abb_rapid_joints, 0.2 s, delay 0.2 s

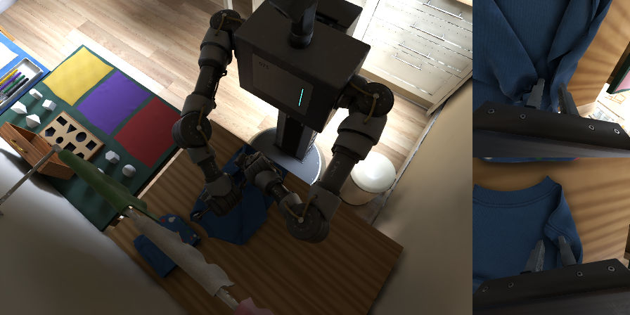R joints 89 -17 -128 61 -76 13 -11, 526 -41 814, 0 -34 -94, -1 -94 34, 28. L joints 78 10 -114 120 -42 -28 4, 334 -38 814, 0 -47 -88, -1 -88 47, 28. Torso joints 737. Base. Camera 618 267 1949, -25 -28 -93, -60 79 -8
T_ROB_R: MoveAbsJ [88.7,-17.3,-127.6,60.9,-76.4,13.1,-11.1], vmax, fine, tool0;
T_ROB_R: g_MoveTo 27.8;
T_ROB_L: MoveAbsJ [78.4,10.5,-113.7,119.6,-42.2,-28.2,4.3], vmax, fine, tool0;
T_ROB_L: g_MoveTo 28.1;
Set_torso [737.4];
Set_base [0.0,0.0,0.0];

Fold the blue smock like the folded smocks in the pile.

T_ROB_R: MoveAbsJ [89.4,-16.1,-124.6,62.2,-74.1,12.6,-10.4], vmax, fine, tool0;
T_ROB_L: MoveAbsJ [81.7,9.4,-114.5,121.6,-47.5,-26.7,10.2], vmax, fine, tool0;
